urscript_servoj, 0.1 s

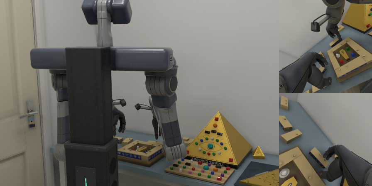R joints 17 18 -42 104 -1 -83 22, 485 -87 884, -1 0 -100, 99 10 -1, 43, tips 15 18 125, 24 76 125, 6 76 126, -10 40 66, -21 40 60. L joints 39 -13 -71 136 -22 -94 7, 325 72 939, 0 0 -100, -98 19 0, 42, tips 14 -18 124, 24 -75 125, 6 -75 126, -10 -41 66, -22 -39 60. Torso joints 608. Base. Camera -1164 -520 1423, 94 30 -18, 30 -95 -2
servoj([0.2913, 0.3196, -0.7318, 1.8156, -0.0125, -1.4570, 0.3754]) # right
rq_move(141) # right
set_thumb([0.015, 0.018, 0.125]) # right
set_index([0.024, 0.076, 0.125]) # right
set_middle([0.006, 0.076, 0.126]) # right
set_ring([-0.010, 0.040, 0.066]) # right
set_little([-0.021, 0.040, 0.060]) # right
servoj([0.6854, -0.2271, -1.2357, 2.3750, -0.3833, -1.6409, 0.1228]) # left
rq_move(144) # left
set_thumb([0.014, -0.018, 0.124]) # left
set_index([0.024, -0.075, 0.125]) # left
set_middle([0.006, -0.075, 0.126]) # left
set_ring([-0.010, -0.041, 0.066]) # left
set_little([-0.022, -0.039, 0.060]) # left
set_torso([0.608])
set_base([0.000, 0.000, 0.0000])

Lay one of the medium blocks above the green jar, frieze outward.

servoj([0.1868, 0.3943, -0.7224, 1.6542, -0.1185, -1.4181, 0.6255]) # right
set_ring([-0.010, 0.040, 0.065]) # right
set_little([-0.022, 0.039, 0.059]) # right
servoj([0.7587, -0.2526, -0.9594, 2.4329, -0.1889, -1.6286, -0.1074]) # left
set_index([0.024, -0.074, 0.125]) # left
set_middle([0.006, -0.074, 0.126]) # left
set_ring([-0.010, -0.041, 0.065]) # left
set_little([-0.021, -0.039, 0.060]) # left
